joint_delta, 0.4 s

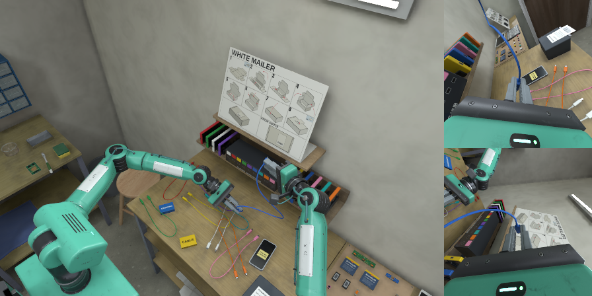R joints 98 48 -68 82 -37 53 -140, 683 -168 512, 26 95 -16, -6 18 98, 11. L joints 89 29 -92 92 124 -30 96, 649 -80 208, 14 -89 -44, -75 20 -63, 8. Torso joints 525. Base. Camera 72 -541 1256, 52 50 -69, 69 -73 -1

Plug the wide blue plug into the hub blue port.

R402554501562524412433489 L499529495529429612427492 T499 B500500500
